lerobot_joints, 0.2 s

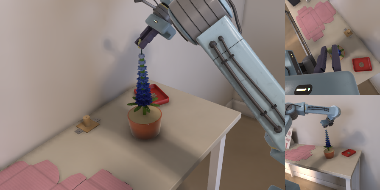R joints -9 44 -64 83 33 133 10, 615 -108 324, 33 70 -64, 91 -41 1, 14. Torso joints 430. Camera 64 521 665, 56 -64 -53, -77 -64 -4
{"j1.pos": -9.4, "j2.pos": 43.7, "j3.pos": -64.4, "j4.pos": 82.7, "j5.pos": 33.2, "j6.pos": 133.4, "j7.pos": 9.7, "grip.pos": 20, "t1.pos": 429.6}

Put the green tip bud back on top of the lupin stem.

{"j1.pos": -9.5, "j2.pos": 44.0, "j3.pos": -64.2, "j4.pos": 83.4, "j5.pos": 33.7, "j6.pos": 132.8, "j7.pos": 9.3, "grip.pos": 11, "t1.pos": 429.6}
